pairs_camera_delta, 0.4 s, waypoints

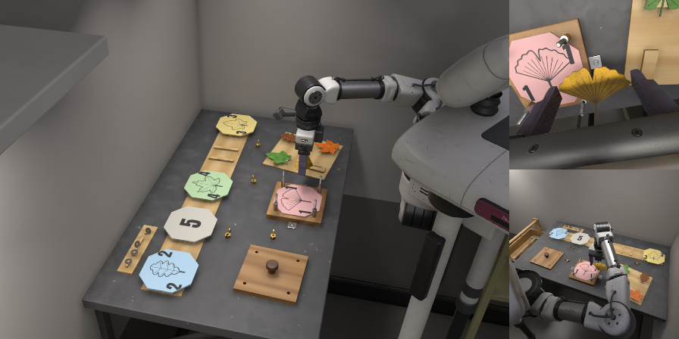R 141 -25 1520, -1 80 60, 21 -59 78, 87. Base. Camera 987, 1 -80 -60

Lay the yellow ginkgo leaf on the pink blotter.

position x=-31 y=+51 z=-60 rotation rx=-0.4 ry=-3.9 rz=-3.0 grip=-1
